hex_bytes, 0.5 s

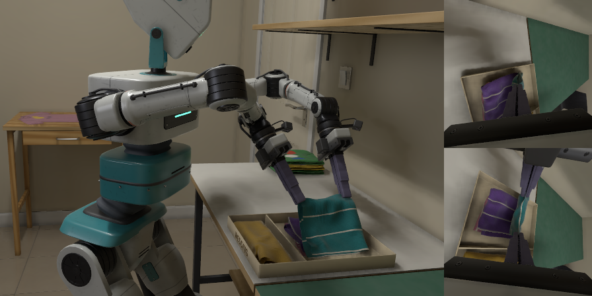R 219 392 1113, 48 76 -44, 19 -58 -79, 3. L 347 385 1144, 17 81 -56, 19 -58 -79, 2. Base. Camera 513, 1 23 97, 100 -5 0

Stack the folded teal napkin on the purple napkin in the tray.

7FD6188267AB7EC7D6FD581460B83B79E7C07F1FF5800800800
